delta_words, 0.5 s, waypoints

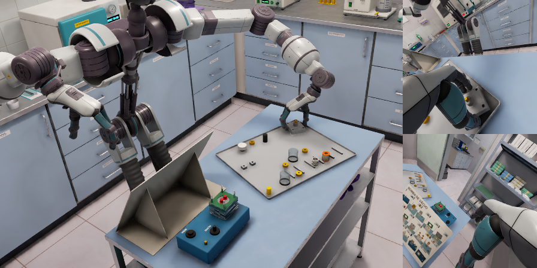R -362 611 1002, 0 100 1, 93 0 -37, 119, tips 21 -14 152, 30 130 154, 6 130 155. L 359 1042 1699, 0 100 0, 98 0 21, 74, tips 21 -11 154, 33 -105 155, 9 -105 154. Base. Camera 1075, -5 53 85, 100 8 0

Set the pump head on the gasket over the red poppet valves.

R right 0t500500500i500500500m500500500 L down 4 tipaway 0 close 7t500495500i500504500m500505500 B500500500
